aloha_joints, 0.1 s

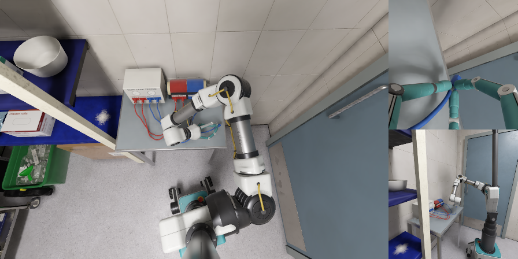R joints 119 9 -135 109 -91 105 49, 458 -238 54, 15 -85 -50, -81 -40 43, 5, tips 0 -9 199, 8 4 199, -8 6 199. Torso joints 248. Base. Camera 148 -20 945, 34 -10 -93, -28 -96 0
[2.085, 0.160, -2.353, 1.897, -1.585, 1.824, 0.860, 0.03, 0.000, -0.009, 0.199, 0.008, 0.004, 0.199, -0.008, 0.006, 0.199, 0.248, 0.000, 0.000, 0.000]

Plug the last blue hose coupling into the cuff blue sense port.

[2.117, 0.110, -2.351, 1.953, -1.678, 1.788, 0.805, 0.00, 0.000, 0.000, 0.195, -0.006, -0.003, 0.193, 0.006, -0.004, 0.193, 0.247, 0.000, 0.000, 0.000]
